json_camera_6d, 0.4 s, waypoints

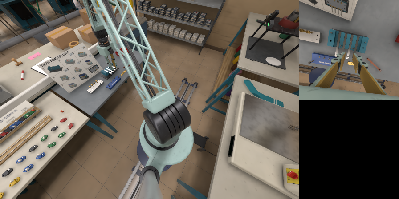R -377 -344 1055, 0 50 86, 44 -77 45, 33. Base. Camera 1653, 0 -51 -86
{"arm": {"position": [-0.377, -0.344, 1.055], "rotation": [-0.896, -0.385, 0.223, 0.445, -0.773, 0.452], "gripper": 0.033}, "base": [0.000, 0.000, 0.000]}

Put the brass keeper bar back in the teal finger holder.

{"arm": {"position": [-0.342, -0.351, 1.056], "rotation": [-0.999, 0.037, -0.023, -0.044, -0.860, 0.509], "gripper": 0.033}, "base": [0.000, 0.000, 0.000]}
